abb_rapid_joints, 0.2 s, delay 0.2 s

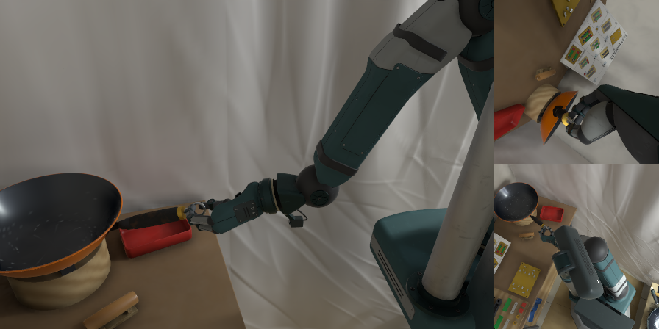R joints -82 21 135 -49 -83, 166 543 1006, 69 65 -31, -70 71 -7, 8, tips 15 36 123, 23 60 125, 6 58 124. Torso joints 611. Base. Camera -425 505 1468, 85 -8 -52, -9 -100 1
MoveAbsJ [-82.2,20.8,135.2,-49.2,-82.6], vmax, fine, tool0;
g_MoveTo 7.6;
Set_thumb [15.1,36.2,122.8];
Set_index [23.3,59.7,125.1];
Set_middle [5.9,58.0,124.0];
Set_torso [610.7];
Set_base [0.0,0.0,0.0];

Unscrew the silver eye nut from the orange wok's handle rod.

MoveAbsJ [-82.4,23.5,136.1,-49.2,-131.0], vmax, fine, tool0;
g_MoveTo 0.0;
Set_thumb [15.9,40.5,121.6];
Set_index [22.6,55.9,123.9];
Set_middle [5.9,56.3,124.0];
Set_base [0.1,0.0,0.0];
